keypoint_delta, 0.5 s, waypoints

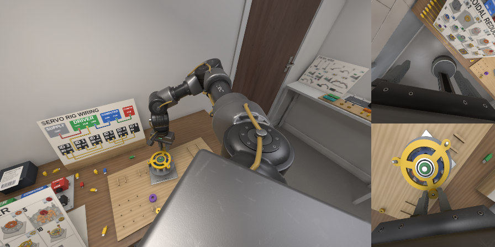R -113 629 499, 0 100 0, -95 0 30, 23. L -588 313 -159, 0 100 0, 50 0 87, 110. Base. Head -60 42. Camera 757, 0 67 74, 100 0 0

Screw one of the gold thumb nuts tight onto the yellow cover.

R499500499467500482535501519 L500500500500499500500499500 B500500500
